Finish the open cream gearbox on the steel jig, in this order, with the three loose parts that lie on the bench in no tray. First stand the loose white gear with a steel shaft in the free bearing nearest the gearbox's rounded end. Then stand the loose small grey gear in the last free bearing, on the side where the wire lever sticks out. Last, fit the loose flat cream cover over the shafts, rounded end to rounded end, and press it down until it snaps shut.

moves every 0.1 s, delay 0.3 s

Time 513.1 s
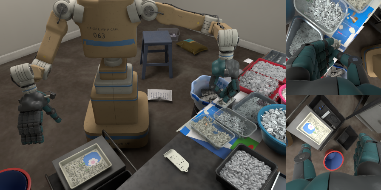C539 R392692425522591465476471407156t500404681i543593684m514593684r486593684l457593684e360671518 L600668458510597478404515523000t500509677i543491682m514491682r486491682l457491682e598621553

hold
hold
hold
hold
hold
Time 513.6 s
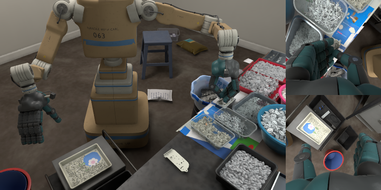C539 R392692425522591465476471407156t500404681i543593684m514593684r486593684l457593684e360671518 L600668458510597478404515523000t500509677i543491682m514491682r486491682l457491682e598621553

hold
L500497502
hold
L500497502
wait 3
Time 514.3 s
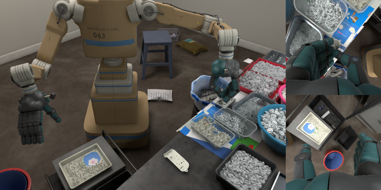C539 R392692425522591465476471407156t500404681i543593684m514593684r486593684l457593684e360671518 L600668458510597479404515523000t500509677i543491682m514491682r486491682l457491682e598621553

L499499502
hold
hold
hold
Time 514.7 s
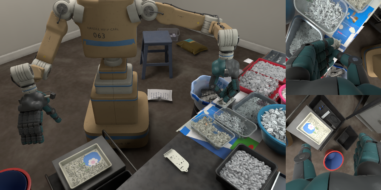C539 R392692425522591465476471407156t500404681i543593684m514593684r486593684l457593684e360671518 L600668458510597479404515523000t500509677i543491682m514491682r486491682l457491682e598621554

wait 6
L500497501
hold
L500497502
hold
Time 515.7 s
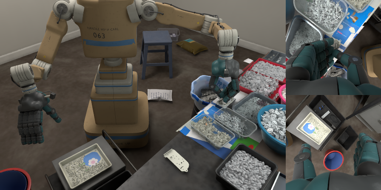C539 R392692425522591465476471407156t500404681i543593684m514593684r486593684l457593684e360671518 L600668458510597478404515523000t500509677i543491682m514491682r486491682l457491682e598621554

L499498502
L499499502
hold
L500499502
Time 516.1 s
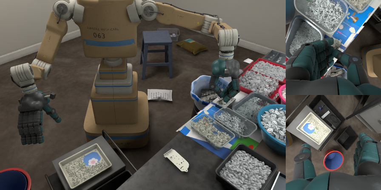C539 R392692425522591465476471407156t500404681i543593684m514593684r486593684l457593684e360671518 L600668458510597479404515523000t500509677i543491682m514491682r486491682l457491682e598621554

hold
hold
hold
hold
